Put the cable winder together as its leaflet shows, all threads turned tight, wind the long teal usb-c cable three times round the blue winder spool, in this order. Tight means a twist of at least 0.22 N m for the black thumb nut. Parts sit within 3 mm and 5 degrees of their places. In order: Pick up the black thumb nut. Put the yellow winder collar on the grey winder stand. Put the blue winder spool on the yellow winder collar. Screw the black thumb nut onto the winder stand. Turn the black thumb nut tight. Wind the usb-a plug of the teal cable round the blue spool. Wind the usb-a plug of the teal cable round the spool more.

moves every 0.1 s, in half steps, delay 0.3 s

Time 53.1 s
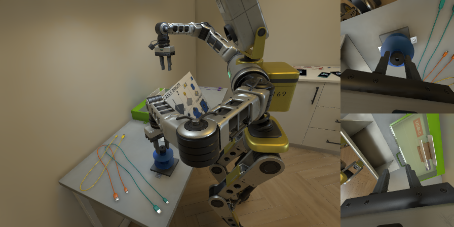C529 R488565497500600500421500561040e550521532 L479620385500600500421500438043e508557319

L500498502500392500500
L500498500500392500500
L500500500500392500500
L500500500500390500500e500496500
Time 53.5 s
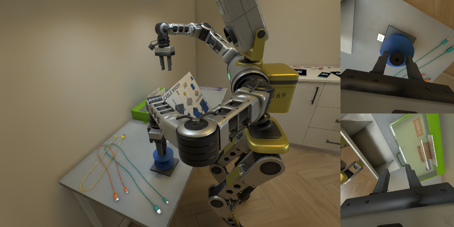C529 R488565497500600500421500561040e550522532 L479620385500600500484500401043e508557319

L500500500500392500500
L500500500500392500500
L500500500500392500500
L500500500500392500500
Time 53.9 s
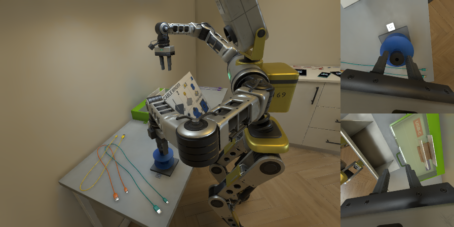C529 R487564497500600500421500561040e550521532 L479620385500600500562500422043e508557319

L500500500500392500500e502496498
L500500500500392500500
L500500500500392500500
L500500500500392500500
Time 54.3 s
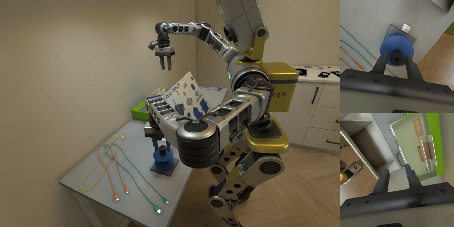C529 R488565497500600500421500561040e550521532 L479620385500600500600500492043e508558319

L500500500500392500500e500498500
L500500500500392500500
L500500500500392500500
L500500500498390500500
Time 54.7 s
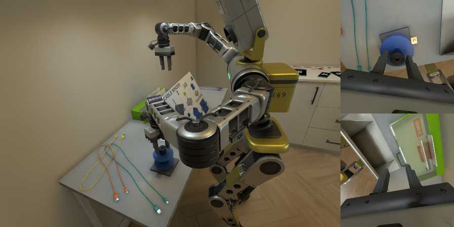C529 R488565497500600500421500561040e550521532 L479620385500600500573500568043e508558319

L500498500498390500500e498496502
L500500500500392500500
L500500500500392500500
L500500500500392500500
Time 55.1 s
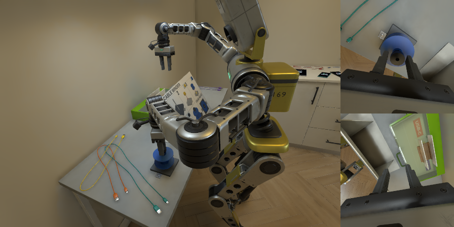C529 R488565497500600500421500561040e550521532 L479620385500600500499500600043e508558319

L500500500500392500500e500496502
L500500500500392500500
L500498500500400500500
L500500500500438500500
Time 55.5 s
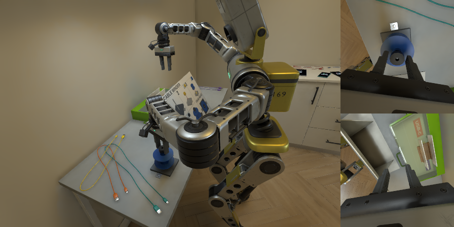C529 R488565497500600500421500561040e550521532 L479620385500600500426500567043e508558319

L500500500500478500500
hold
hold
L500500500500548500460
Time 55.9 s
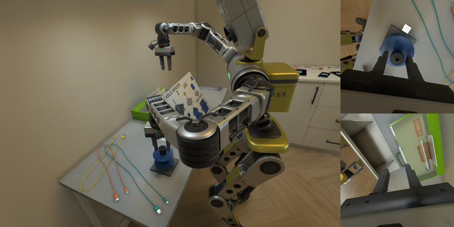C529 R488565497500600500421500561040e550521532 L479620385500600500401500515043e508558319

L500500500500594500460
L500502500500606500467e500496500
L500502500500604500500
L500502500500604500500
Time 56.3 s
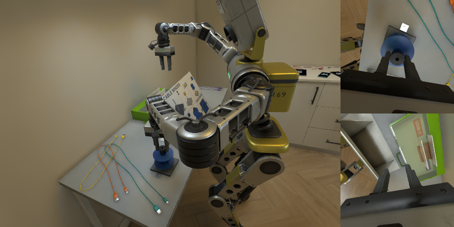C529 R488565497500600500421500561040e550521532 L479620385500600500408500538033e508558319

L500502500500604500500
L500502500500604500500e500496502
L500502500500604500500
L500502500500604500500
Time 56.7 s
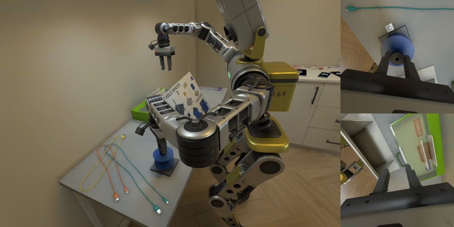C529 R488565497500600500421500561040e550521532 L479620385500600500463500593033e508558319

L500502500500606500500
L500502500500606500500
Re500502500 L500502500500604500500e500496500
L500502500500604500500
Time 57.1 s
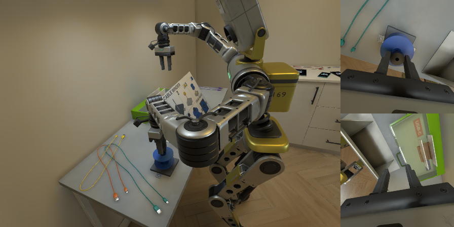C529 R488565497500600500421500561040e550521532 L479620385500600500540500592033e508558319

L500502500500604500500
L500502500500604500500
L500502500500604500500
L500502500500604500500e500494500
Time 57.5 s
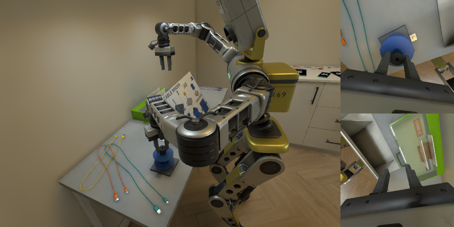C529 R488565497500600500421500561040e550521532 L479620385500600500594500535033e508557319

L500502500500604500500
L500502500500604500500
L500502500500604500500
L500502500500604500500
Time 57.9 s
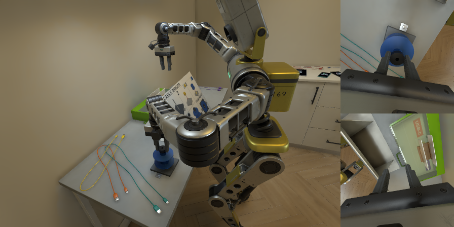C529 R488564497500600500421500561040e550521532 L479620385500600500591500458033e508557319

L500502500500604500500
L500502500500604500500e500496502
L500502500500606500500
L500502500500606500500
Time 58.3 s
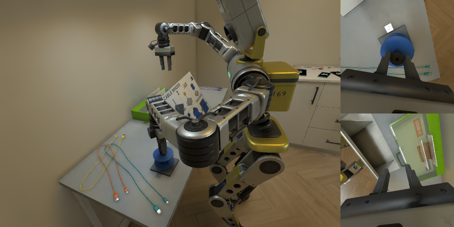C529 R488565497500600500421500561040e550521532 L479620385500600500534500406033e508558319

L500502500500604500500
L500502500500604500500
L500502500500596500500e500494502
L500502500500560500500
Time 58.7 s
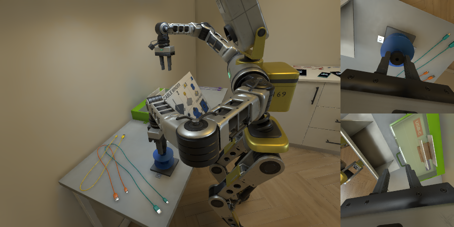C529 R488565497500600500421500561040e550521532 L479620385500600500456500410033e508557319

L500500500500522500500
hold
hold
L500500500500476500510
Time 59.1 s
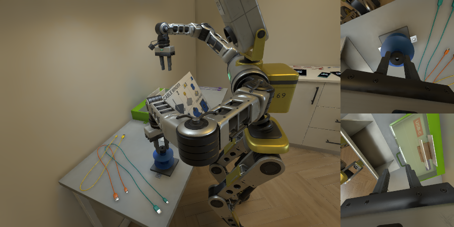C529 R488565497500600500421500561040e550522532 L479620385500600500415500448033e508557319

L500500500500450500500
L500500500500422500500
L500500500500402500500
L500500500500394500500
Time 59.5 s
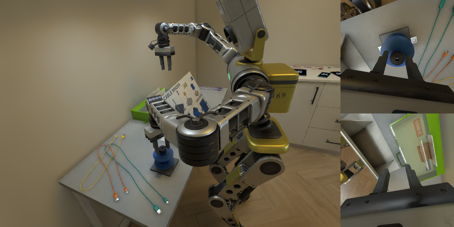C529 R488565497500600500421500561040e550522532 L479620385500600500422500438043e508557319

L500500500500392500500e500496500
L500500500500392500500
L498500500500392500500
L500502500500392500500
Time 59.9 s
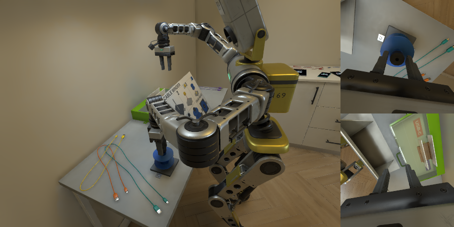C529 R488565497500600500421500561040e550522532 L479620385500600500484500401043e508558319

L500500500500392500500
L500500500500392500500e500496500
L500500500500392500500
L500500500500392500500
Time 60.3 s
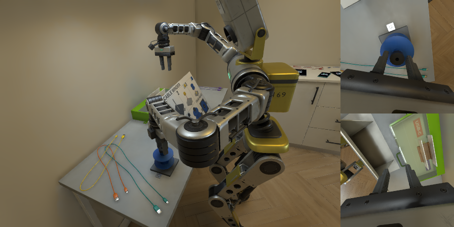C529 R487565497500600500421500561040e550521532 L479620385500600500561500421043e508558319

L500500500500392500500
L500500500500392500500e500496502
L500500500500392500500
L500498500500392500500
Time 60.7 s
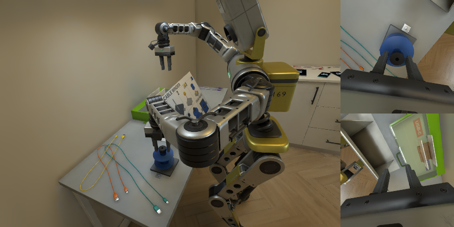C529 R488565497500600500421500561040e550521532 L479620385500600500600500491043e508558319

L500500500500390500500
L500502500500390500500
L500500500500392500500e500498500
L500500500500392500500
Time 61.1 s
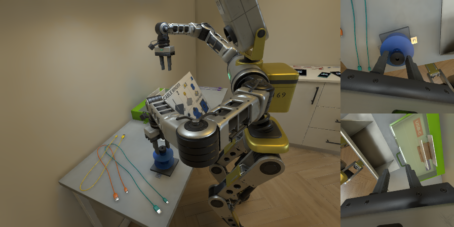C529 R488565497500600500421500561040e550521532 L479620385500600500574500568043e508558319

L500500500500392500500
L500500500500392500500e500496502
L500500500498392500500
L500500502500392500500
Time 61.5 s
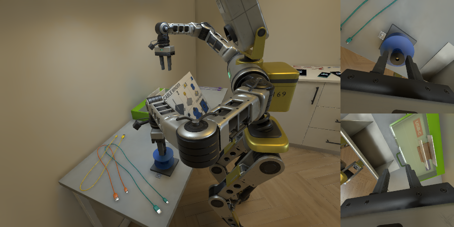C529 R488565497500600500421500561040e550521532 L479620385500600500500500600043e508558319

L500500500500392500500
L500500498500392500500
L500500500500400500500
L500500500500438500500e498492504
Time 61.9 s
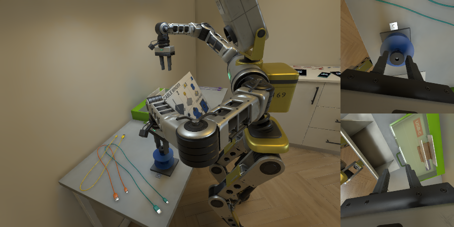C529 R488565497500600500421500561040e550521532 L479620385500600500426500568043e508558319

L500500500500478500500
hold
hold
L500500500500548500460
